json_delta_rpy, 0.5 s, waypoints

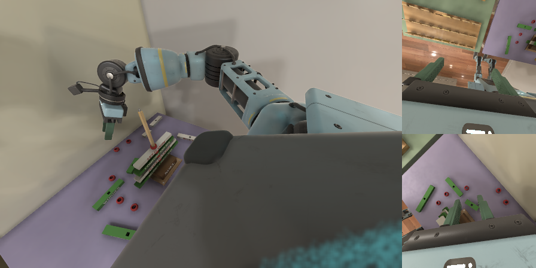R 602 -222 221, 23 44 -87, 88 -47 0, 38. L 372 344 548, 0 0 -100, 0 -100 0, 110. Base. Head -63 45. Camera 152 -73 551, 32 -63 -71, -89 -46 0

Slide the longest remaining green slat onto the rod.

{"right": {"position": {"x": -136.9, "y": 135.4, "z": -58.0}, "rotation": {"roll": -2.5, "pitch": 1.4, "yaw": -35.6}}, "left": {"position": {"x": 0.1, "y": 0.1, "z": -0.1}}}
